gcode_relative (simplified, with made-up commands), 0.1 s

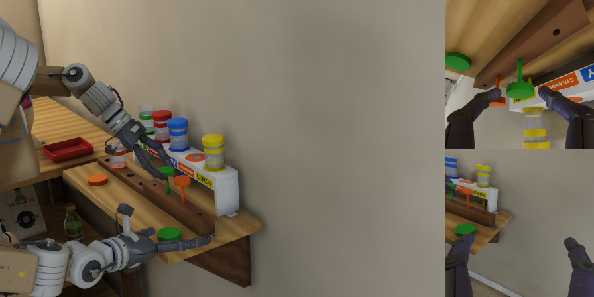R 329 -196 113, 94 26 -21, 29 -94 16, 126, tips 0 -74 146, 0 74 147. L 488 123 107, 46 -46 -76, 71 70 0, 53, tips 0 35 146, 0 -35 146. Base. Camera -221 -1208 741, 52 78 -36, 82 -57 -4

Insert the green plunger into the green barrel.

T2 G91 G1 X0.0 Y0.0 Z0.0 A0.0 B0.0 C0.0 S44.1
T2 M100 (thumb) 0.0 -2.6 0.0
T2 M100 (index) 0.0 2.7 0.0
